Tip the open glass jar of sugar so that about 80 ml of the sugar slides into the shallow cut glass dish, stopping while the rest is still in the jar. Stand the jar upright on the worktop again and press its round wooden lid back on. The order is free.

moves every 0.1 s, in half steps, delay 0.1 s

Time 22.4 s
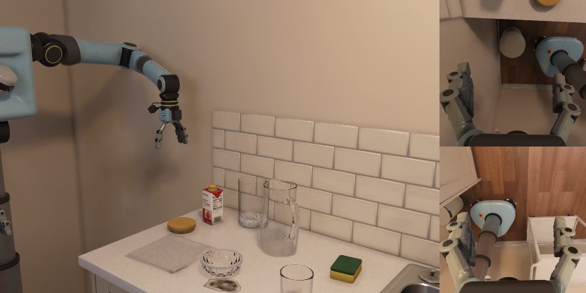C513 R359610490499600499434499425104e302576541 L452593665500600500434500425104e405512725

hold
L511490496499498498500
L528476484501496497500
L541466474501490493500
L550462467501480486500
L556458468503474480500
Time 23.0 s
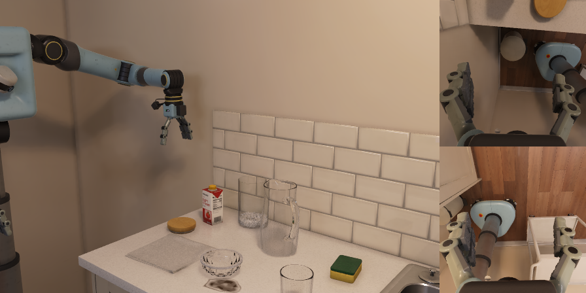C513 R359610491499600499434499424104e302576541 L459587661503600500438502421104e403529722

L552458470502470478500
L549460472501470477500
R498498501 L548462475501470477500
L546462476502470476500
L546464476502470476500
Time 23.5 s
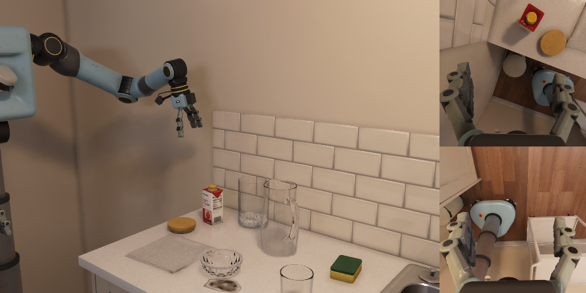C513 R359610490499600499434499424104e302576541 L472577654522598503462512408104e407544708

L545464474502470476500
L544464477501470477500
L543464478501470477500
L541464479502470476500
L543464478502470476500
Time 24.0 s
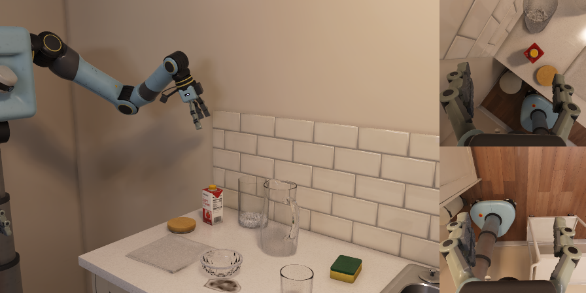C513 R359610490499600499434499424104e302576541 L484567648539591512492517402104e411553691

L543464478502470476500
L541464479502470476500
L541464479502470476500
L541462479502470476500
L541462479502472476500
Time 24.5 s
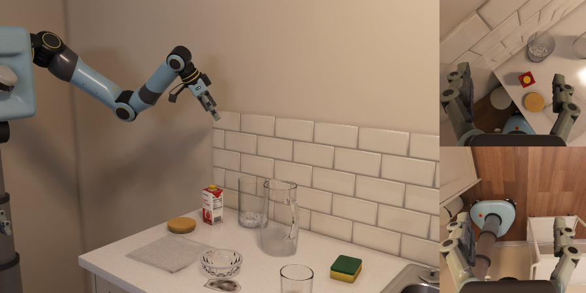C513 R359610490499600499434499424104e302576541 L496558643551582526522516404104e414556670

L543460478502472476500
L543460478502470476500
L543460475502470476500
L543460475502472476500
L548456475502472476500
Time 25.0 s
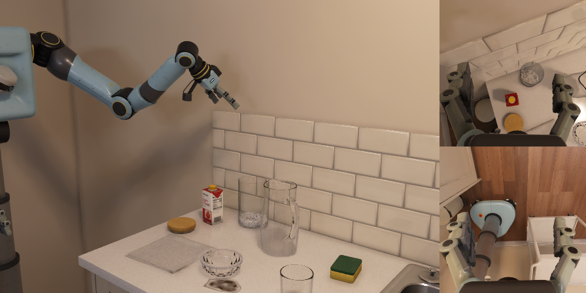C513 R359610490499600499434499424104e302576541 L507548637558571541550510414104e416551650

L551452473501470477500
L552450470502474478500
L551452469502484483500
L541462474501492490500
L523478487
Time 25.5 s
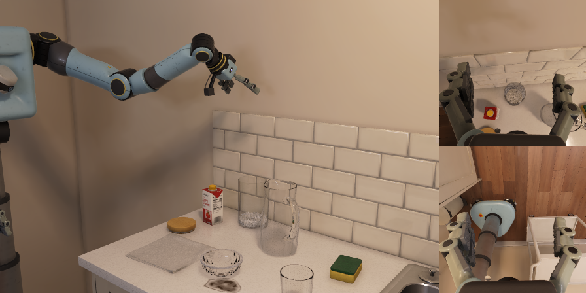C513 R359610490499600499434499424104e302576541 L520537629558561555568501427104e421533633

hold
hold
hold
R500500500
R500506500e500506500 L500504500e500508500
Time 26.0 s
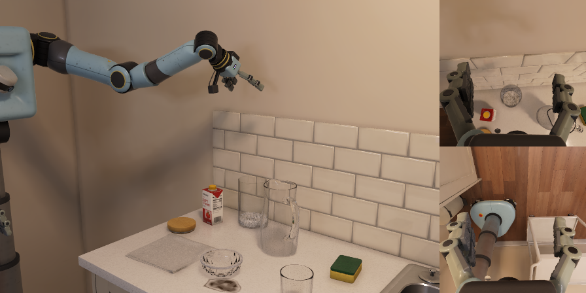C513 R359610490499600499434499424104e302576541 L522535629558560555569500427104e421527631

R498514501e500516500 L498514501e500516500
R498522501e500524500 L498524501e500526500
R498530501e500532500 L498530501e500534500
R500538500e500540500 L500538500e500540500
R500546500e500544500 L500546500e500546500
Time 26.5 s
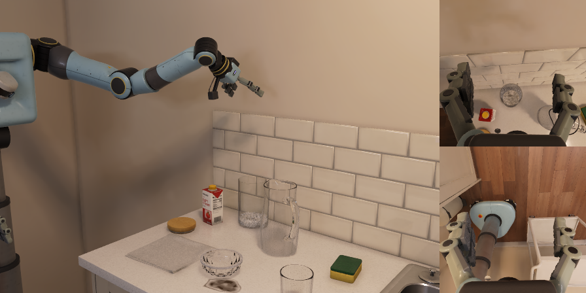C513 R359616490499600500434499424104e302581541 L522541628558560555568500427104e421532631

R500552500e498546501 L500552500e499550503
R498554501e497546502 L498552501e499550503
R498546501e498544501 L498546501e499546503
R500540500e500542500 L498540501e500542500
R500540500e500542500 L498540501e500542500
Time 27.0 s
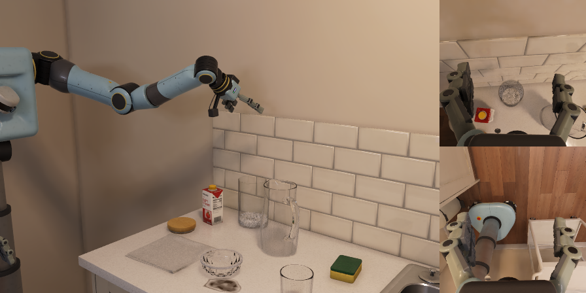C513 R359629490499600500434499424104e302593541 L522555628558560555568500427104e421544631

R500540500e500542500 L500538500e500542500
R498540501e500544500 L501540502e500542500
R498542501e500544500 L499542503e500544500
R498542501e500544500 L498542501e500544500
R500542500e500544500 L498542501e500544500
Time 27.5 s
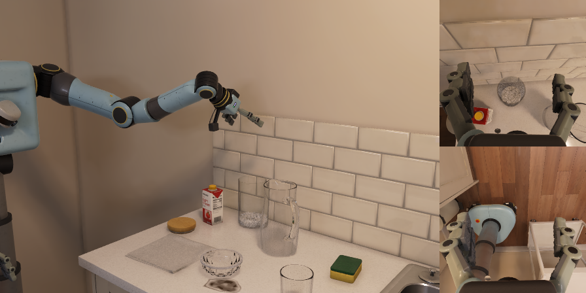C513 R359641490499600500434499424104e302604541 L522566629558560555568500427104e421556631

R500540500e500544500 L500540500e500544500
R500544500e500544500 L500542500e500546500
R498542501e500544500 L498540501e500544500
R498544501e500544500 L498542501e500546500
R498540501e500544500 L498542501e500544500
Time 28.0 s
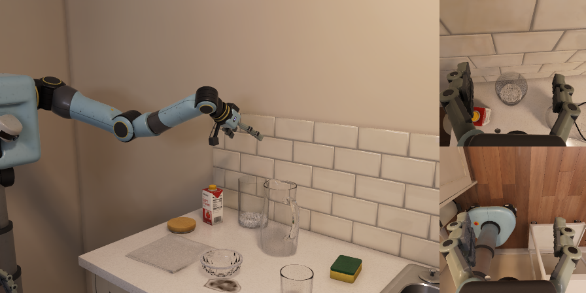C513 R359652490499600500434499424104e302616541 L522577629558560555568500427104e422568631

R500542500e500544500 L500544500e500546500
R500542500e502544499 L500542500e502546499
R500544500e502546499 L498542501e502548499
R498544501e500546500 L498544501e500548500
R498542501e500544500 L498542501e502546499
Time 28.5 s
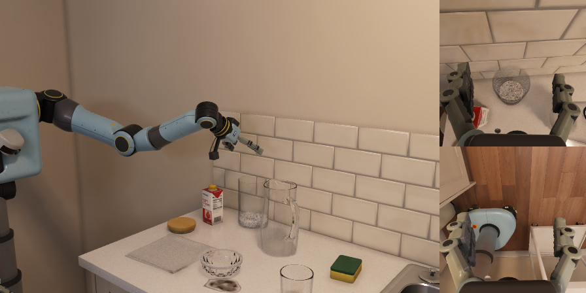C513 R359664490499600500434499424104e302627541 L522589628558560555568500427104e422580631

R498538501e502542499 L500538500e502544499
R500540500e502544499 L500540500e502546499
R500542500e502546499 L498542501e503548501
R500544500e502546499 L498542501e503550501
R500540500e502544499 L500540500e503548501
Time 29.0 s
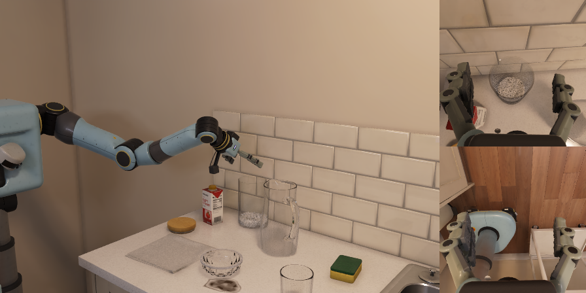C513 R359675490499600499434499424104e302639541 L522600628558560555568500427104e422592631

R498536501e502544499 L500536500e503544498
R498528501e503542498 L498526501e503540498
R498518501e503530498 L498518501e502528499
R500508500e502514499
hold
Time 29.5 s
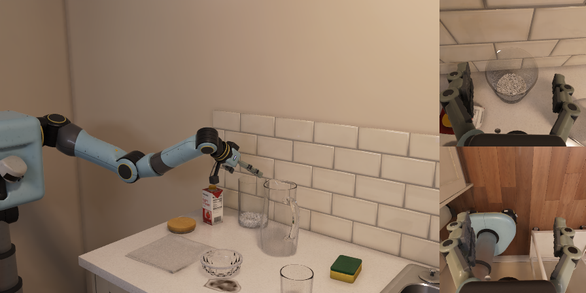C513 R359682490499600499434499424104e303650541 L522608628558560555568500427104e423603631

hold
hold
hold
hold
L499528503
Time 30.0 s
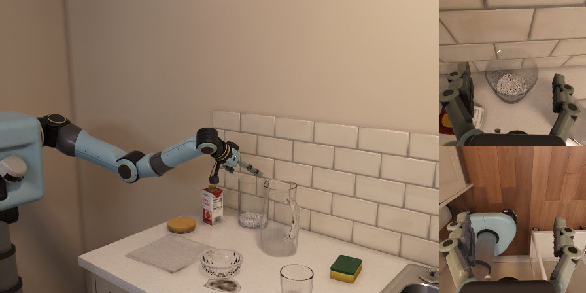C513 R359683490499600499434499424104e303650541 L522608629558560555568500427104e423603630

L503556505
L507574508
L508576509
L507578512
L510576513499500498500
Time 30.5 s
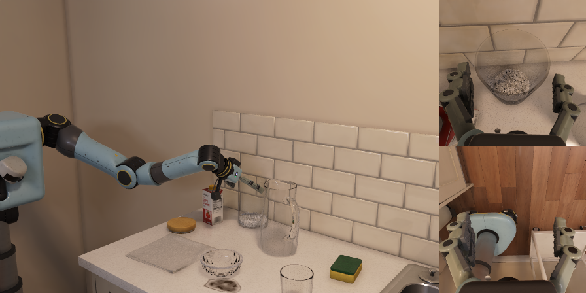C513 R359683490499600500434499424104e303650541 L524624630558560555569501427104e422609633

L512570514
L512560514
L512542514
L510526513
L507510508
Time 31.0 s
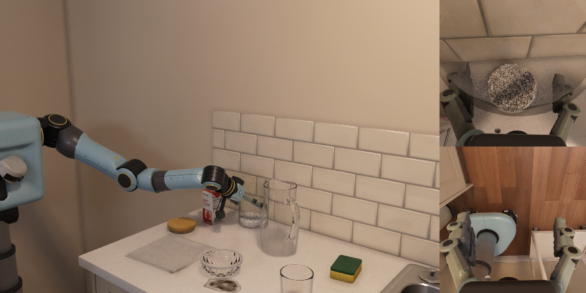C513 R359683490499600499434499424104e303650541 L527639634558560555569500428104e421612635

L501504502
hold
L499498498498502501460
L500498500500500500460
L499500503500500500460
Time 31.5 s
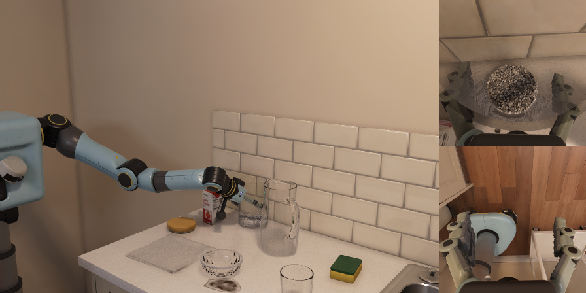C513 R359683490499600499434499424104e303650541 L528640634558560554568500427102e422612635

L498500501500500500490
L498500501500500500490
L498500501500500500490
hold
hold
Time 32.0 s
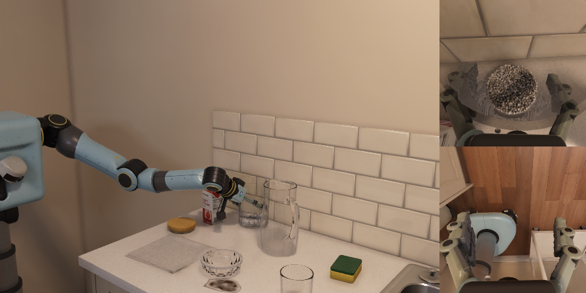C513 R359683490499600500434499424104e303650541 L528640634558560554569499427096e422612635

hold
hold
L489472485498500501500
L479446468494502501500
L471434445480504497500
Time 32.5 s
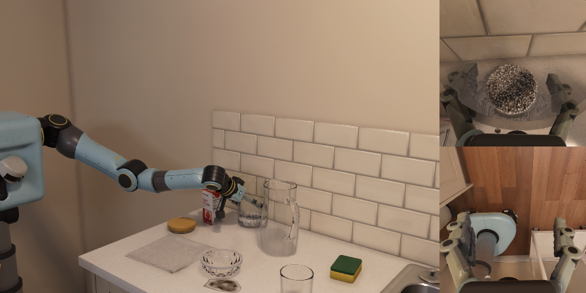C513 R359683491499600499434499424104e303650541 L526638632558561554568499427096e421612635

L462442434471504498500
L458454423465504499500
L458462414463504500500
L455468406465504499500
L453470402465506499500
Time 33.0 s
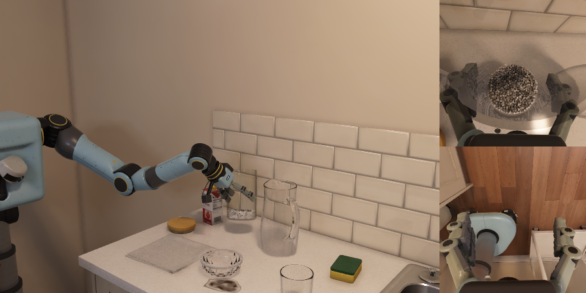C513 R359683490499600500434499424104e303650541 L516626613560573532565479427096e419615632

L454474399465506499500
L456478398466504501500
L459480397466504501500
L461482396466506501500
L463484395464506502500
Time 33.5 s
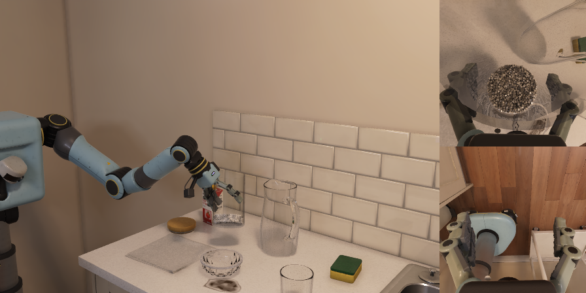C513 R359683490499600499434499424104e303650541 L505622586560580506563458434096e414616624

L465486394464506502500
L469488393464506502500
L471492392463506503500
L476494394463506503500
L478496397463506503500
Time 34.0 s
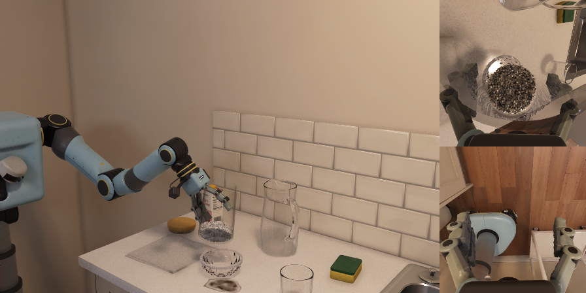C513 R359683490499600499434499424104e303650541 L497622558557580478562442447096e410614615

L483496401461506504500
L487498408461506504500
L492500417461506504500
L494500425461506504500
L498500432461506504500
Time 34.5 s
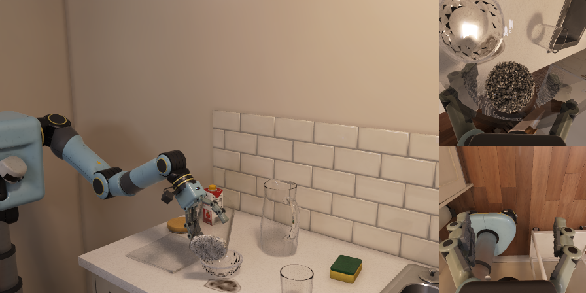C513 R359683490499600499434499424104e303650541 L494624534551570451563430465096e408612611

L499502438462506506500
L501504449462504506500
L502502460464500505500
L502504471470500503500
L501502481476500502500
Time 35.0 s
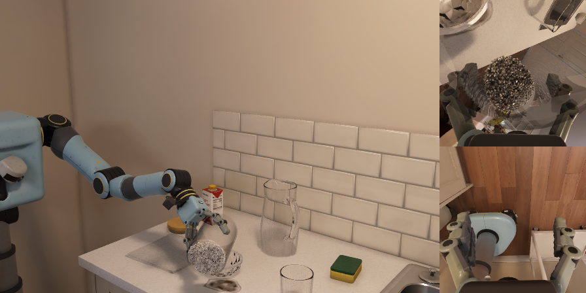C513 R359683490499600499434499424104e303650541 L494627520546554429566426487096e408611611

L501498493487500501500
hold
hold
L498494501
hold
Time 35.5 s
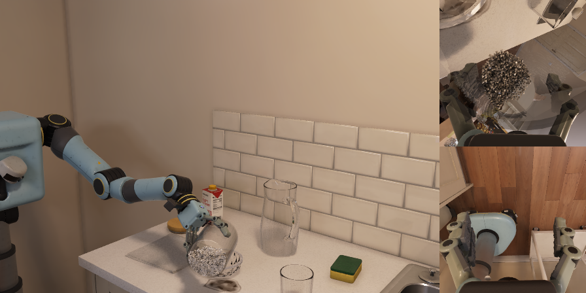C513 R359683490499600500434499424104e303650541 L495628518545549425567426492096e408612611

hold
L498492501
hold
hold
hold
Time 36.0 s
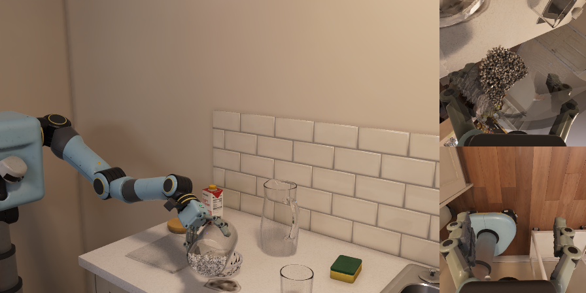C513 R359683490499600500434499424104e303650541 L495627518545549425567426492096e408612611

hold
L497494502
hold
hold
hold
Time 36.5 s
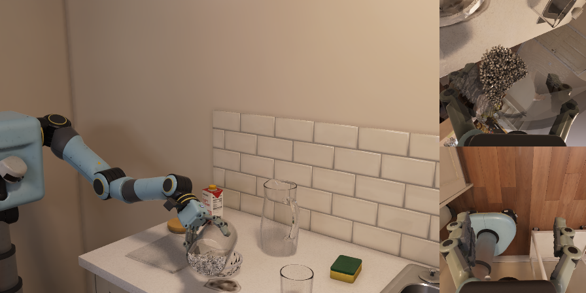C513 R359683490499600500434499424104e303650541 L494627518545549425567426492096e408612611

hold
L500496504489500501500
L501494511483500503500
L504490516479500503500
L504482516479500503500
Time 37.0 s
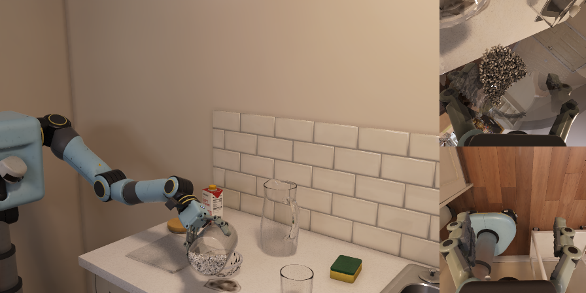C513 R359683490499600500434499424104e303650541 L495627519545543422568427498096e408614613

L504482516477500504500
L506480515479498503500
L502486512481498504500
L500486509488500502500
L499492507494500501500
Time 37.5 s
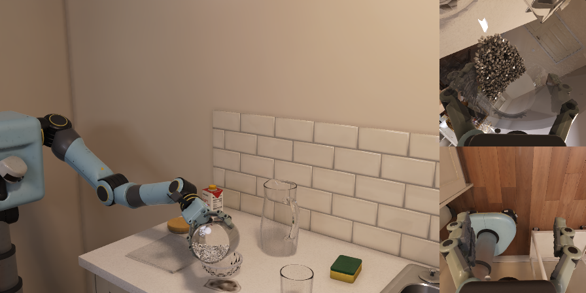C513 R359683490499600500434499424104e303650541 L496623523544530415571430511096e408620618

hold
L498496501497500499500
hold
hold
hold
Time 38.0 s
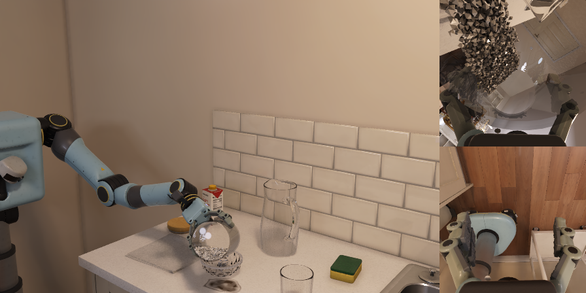C513 R359683490499600500434499424104e303650541 L496623523544529415571431513096e408621619

hold
hold
hold
hold
hold
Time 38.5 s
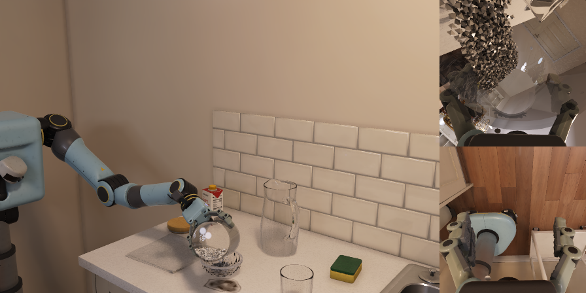C513 R359683490499600500434499424104e303650541 L496623523544529415571430513096e408621619

hold
hold
hold
hold
hold
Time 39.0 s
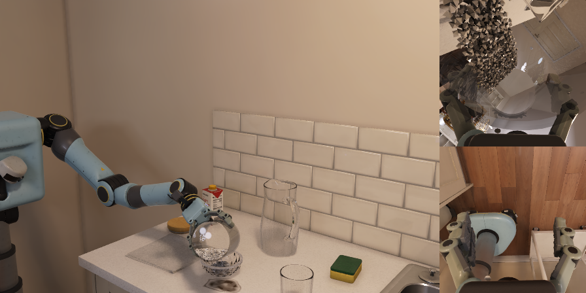C513 R359683490499600500434499424104e303650541 L496623523544529415571430513096e408621619

hold
hold
hold
hold
hold
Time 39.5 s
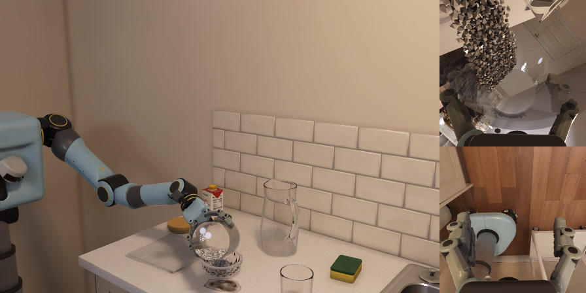C513 R359683490499600500434499424104e303650541 L496623523544529415571430513096e408621619

hold
hold
L499494503
hold
hold
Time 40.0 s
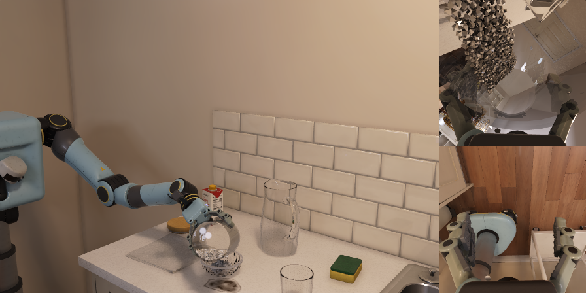C513 R359683490499600500434499424104e303650541 L497623523544529415571430513096e408621619

hold
hold
hold
hold
hold
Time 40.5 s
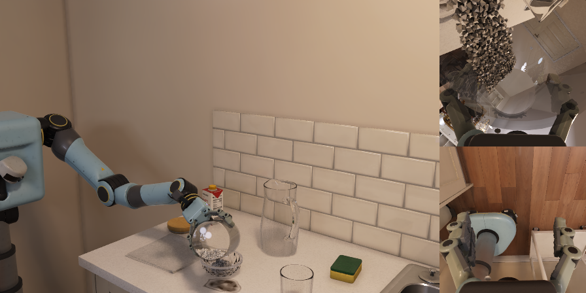C513 R359683490499600500434499424104e303650541 L497623523544529415571430513096e408620619

hold
hold
hold
hold
hold
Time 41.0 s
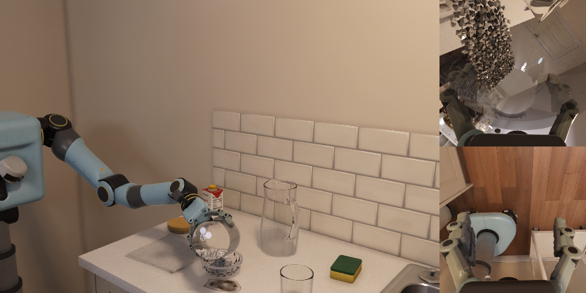C513 R359683490499600500434499424104e303650541 L497623523544529415571430513096e408620619

hold
hold
hold
hold
hold
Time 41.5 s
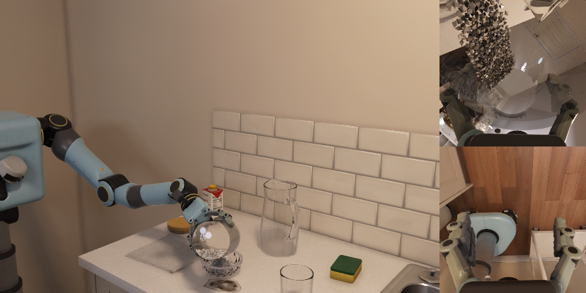C513 R359683490499600500434499424104e303650541 L497623523544529415571430513096e408620619

hold
hold
hold
hold
hold
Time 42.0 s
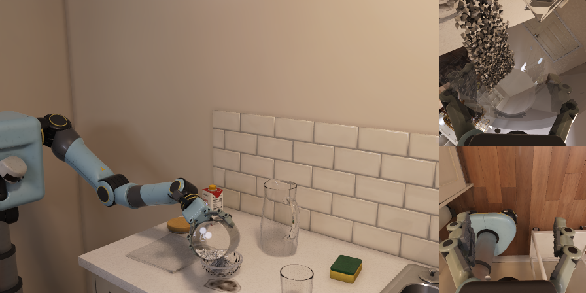C513 R359683490499600500434499424104e303650541 L497623523544529415571430513096e408620619

hold
hold
hold
hold
hold
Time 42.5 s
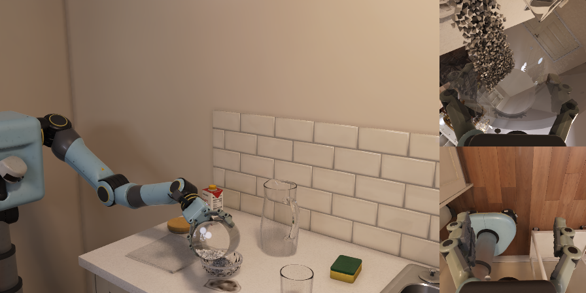C513 R359683490499600500434499424104e303650541 L497623523544529415571430513096e408620619

hold
hold
hold
hold
hold
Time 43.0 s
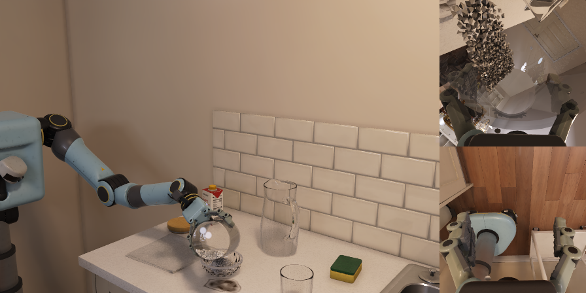C513 R359683490499600500434499424104e303650541 L497623523544529415571430513096e408620619

hold
hold
hold
hold
L497502495510502497500
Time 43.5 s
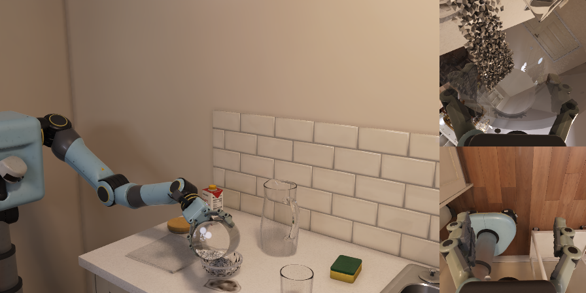C513 R359683490499600500434499424104e303650541 L497623523544529415571430513096e408620619

L496510489520502495500
L494514485525500495500
L492514486525500495500
L493508488523500496500
L497502490521500497500
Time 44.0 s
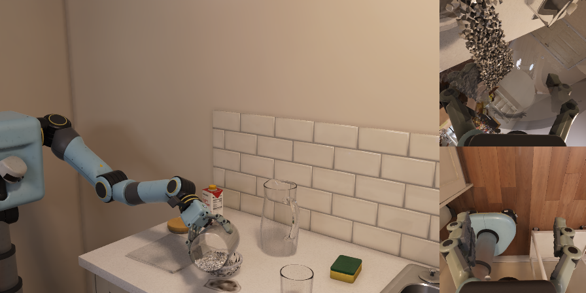C513 R359683490499600499434499424104e303650541 L496627520544542421568427499096e408616615

L498498497512500498500
hold
hold
L498494501
hold
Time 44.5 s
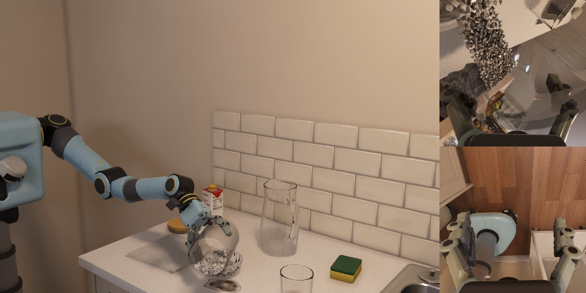C513 R359683490499600500434499424104e303650541 L496627519545548425567426493096e408612612

hold
hold
hold
L500488509512500498500
L502482520527500494500
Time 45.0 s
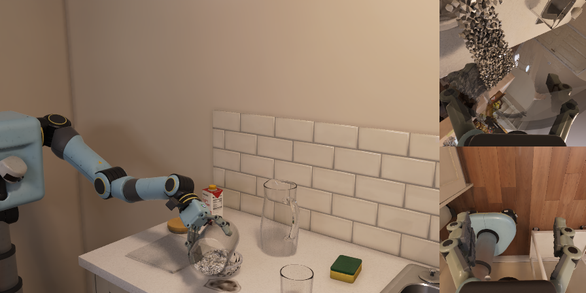C513 R359683490499600500434499424104e303650541 L495627519545549425567426492096e408612612

L503476526533502493500
L503482530534504492500
L505482536534506492500
L505486541534508492500
L506484547534510492500
